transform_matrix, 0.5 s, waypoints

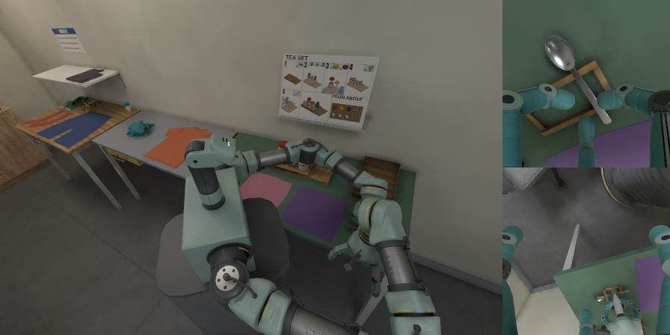R 410 -192 197, 0 0 -100, 0 100 0, 142, tips 0 -82 147, 71 41 147, -71 41 147. L 568 15 23, 0 0 -100, -67 -75 0, 27, tips 0 21 132, 19 -11 133, -19 -11 133. Base. Camera 120 -455 892, 5 75 -66, 98 -18 -13
right matrix: -1.000 0.000 -0.002 0.410 0.000 1.000 0.001 -0.192 0.002 0.001 -1.000 0.197; gripper: 0.142; thumb: 0.000 -0.082 0.147; index: 0.071 0.041 0.147; middle: -0.071 0.041 0.147
left matrix: 0.745 -0.667 -0.002 0.568 -0.667 -0.745 -0.002 0.015 0.000 0.002 -1.000 0.023; gripper: 0.027; thumb: 0.000 0.021 0.132; index: 0.019 -0.011 0.133; middle: -0.019 -0.011 0.133
base: 0.000 0.000 0.000

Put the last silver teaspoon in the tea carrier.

right matrix: -1.000 0.000 -0.002 0.410 0.000 1.000 -0.001 -0.192 0.002 -0.001 -1.000 0.197
left matrix: 0.746 -0.666 0.000 0.568 -0.666 -0.746 -0.002 0.014 0.002 0.002 -1.000 0.006
